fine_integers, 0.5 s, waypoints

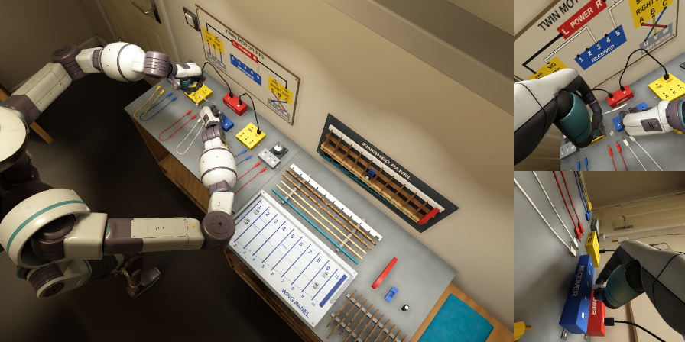R 841 -10 41, 75 15 -65, -1 98 22, 0, tips 19 49 152, 24 73 154, 9 56 79. L 773 39 238, 0 0 -100, -100 -1 0, 0, tips 24 -50 134, 28 -65 135, 9 -56 79. Base. Camera 286 -821 1421, 30 31 -90, 70 -71 -1
84139,-980,4128,1045,22859,2570,0,1885,4855,15160,2401,7301,15449,904,5565,7873,77347,3868,23837,22262,-22118,31,0,2417,-5032,13366,2774,-6520,13537,860,-5571,7869,0,0,0

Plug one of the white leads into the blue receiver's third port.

84255,-1350,2720,985,22970,2422,0,2799,8309,13480,3210,3459,13520,901,5564,7857,77492,3853,23783,22257,-22113,16,0,2619,-6455,12555,3077,-5219,12716,860,-5597,7881,-2,-10,-2
